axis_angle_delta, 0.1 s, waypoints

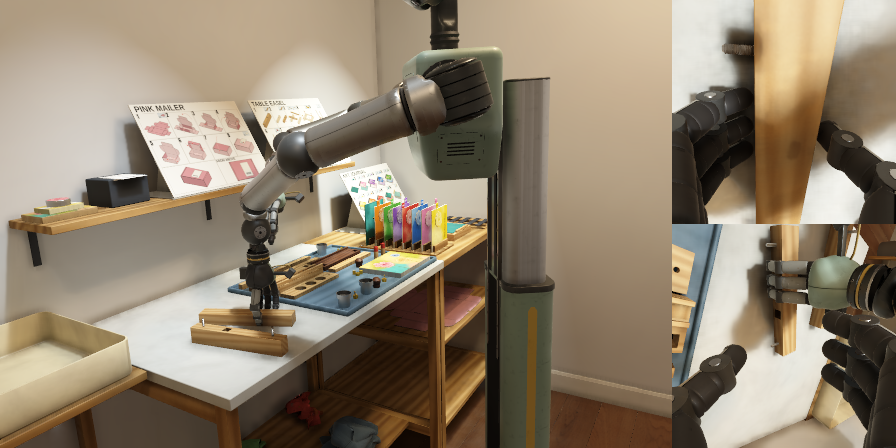R 530 -250 208, 9 66 -75, 6 74 66, 57, tips 0 -38 145, 23 36 147, 0 37 147, -23 37 147. L 537 -76 24, 1 0 -100, 17 98 0, 47, tips 0 33 145, 23 -31 146, 0 -31 146, -23 -31 146. Base. Camera 291 1284 560, 3 -98 -21, -100 -1 -6

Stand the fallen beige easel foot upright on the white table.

right position: 0.0 -0.1 0.1; gripper: 5.7; thumb: 0.0 0.0 0.0; index: 0.0 0.0 0.0; middle: 0.0 0.0 0.0; ring: 0.0 0.0 0.0
left position: 0.0 0.0 0.1; rotation: 0.29 0.63 -0.72 0.9; gripper: 3.6; thumb: 0.0 -0.4 0.0; index: 0.0 0.6 0.0; middle: 0.0 0.6 0.0; ring: 0.0 0.6 0.0
base: 0.0 0.0 0.0
